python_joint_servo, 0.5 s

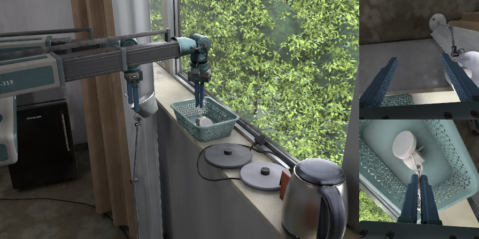R joints -11 185 185 0 -90 -42, 808 -25 87, 0 0 -100, -80 61 0, 4. L joints -10 46 84 0 -90 10, 573 82 87, 0 0 -100, 0 100 0, 80. Torso joints 737. Camera 241 -1341 677, 31 85 -41, 93 -36 -3
right.servo_j([-0.190, 0.185, 0.185, -0.003, -1.571, -0.730])
right.gripper.move(0.004)
left.servo_j([-0.169, 0.046, 0.084, -0.001, -1.572, 0.169])
left.gripper.move(0.080)
torso.move(0.737)

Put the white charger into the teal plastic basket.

right.servo_j([-0.194, 0.185, 0.185, -0.001, -1.571, -0.726])
right.gripper.move(0.000)
torso.move(0.730)
